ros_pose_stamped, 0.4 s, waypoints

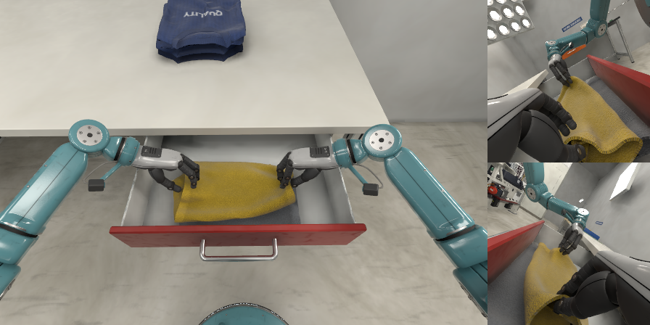R 465 -102 736, -11 39 -92, 22 91 36, 0, tips 16 36 126, 22 50 125, 5 49 127. L 461 147 729, -17 -32 -93, -22 93 -28, 26, tips 15 -27 125, 21 -67 125, 5 -67 126. Base. Head 0 56. Camera 187 0 1239, 56 0 -83, 0 -100 0
right_pose: {position: {x: 0.4646, y: -0.1021, z: 0.7360}, orientation: {x: -0.100, y: -0.973, z: -0.191, w: 0.077}}
right_gripper: {position: 0.0000}
right_thumb: {thumb_x: 0.0162, thumb_y: 0.0363, thumb_z: 0.1262}
right_index: {index_x: 0.0221, index_y: 0.0500, index_z: 0.1255}
right_middle: {middle_x: 0.0048, middle_y: 0.0494, middle_z: 0.1266}
left_pose: {position: {x: 0.4612, y: 0.1469, z: 0.7291}, orientation: {x: 0.097, y: -0.978, z: 0.155, w: 0.101}}
left_gripper: {position: 0.0255}
left_thumb: {thumb_x: 0.0147, thumb_y: -0.0268, thumb_z: 0.1245}
left_index: {index_x: 0.0208, index_y: -0.0673, index_z: 0.1253}
left_middle: {middle_x: 0.0046, middle_y: -0.0673, middle_z: 0.1256}
base: {forward: 0.0000, left: 0.0000, turn_left: 0.000}
head: {pan: 0.001, tilt: 0.979}

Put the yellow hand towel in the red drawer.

right_pose: {position: {x: 0.4646, y: -0.1021, z: 0.7361}, orientation: {x: -0.100, y: -0.974, z: -0.191, w: 0.077}}
right_gripper: {position: 0.0001}
right_thumb: {thumb_x: 0.0168, thumb_y: 0.0600, thumb_z: 0.1181}
right_index: {index_x: 0.0203, index_y: 0.0402, index_z: 0.1212}
right_middle: {middle_x: 0.0048, middle_y: 0.0420, middle_z: 0.1226}
left_pose: {position: {x: 0.4594, y: 0.1495, z: 0.7289}, orientation: {x: 0.095, y: -0.978, z: 0.151, w: 0.104}}
left_gripper: {position: 0.0313}
left_thumb: {thumb_x: 0.0147, thumb_y: -0.0238, thumb_z: 0.1245}
left_index: {index_x: 0.0208, index_y: -0.0703, index_z: 0.1253}
left_middle: {middle_x: 0.0046, middle_y: -0.0703, middle_z: 0.1256}
base: {forward: 0.0001, left: 0.0001, turn_left: 0.000}
head: {pan: 0.001, tilt: 0.976}
